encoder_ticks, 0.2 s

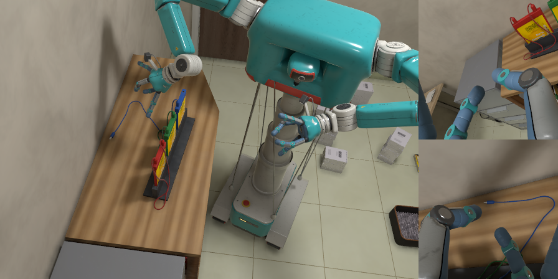R joints 117 71 -126 116 71 -90 -76, 452 -457 264, 22 -72 -66, -67 38 -63, 25, tips 0 -19 123, 96 0 108, 0 19 123, -97 0 108. L joints 102 60 -106 128 -17 -35 -147, 477 34 325, 62 -75 -21, -77 -64 0, 16, tips 0 15 123, 96 0 108, 0 -15 123, -96 0 108. Torso joints 527. Base. Camera 1236 119 1196, -58 -23 -78, -44 90 6
3375,2858,618,3371,2855,1024,1183,25,0,-19,123,96,0,108,0,19,123,-97,0,108,3211,2730,846,3509,1860,1649,373,16,0,15,123,96,0,108,0,-15,123,-96,0,108,527,0,0,2048

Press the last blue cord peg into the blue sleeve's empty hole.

3281,2880,645,3314,2808,1077,1252,24,0,-19,123,96,0,108,0,20,123,-97,0,108,3210,2730,846,3509,1858,1649,373,16,0,15,123,96,0,108,0,-15,123,-96,0,109,527,0,0,2048
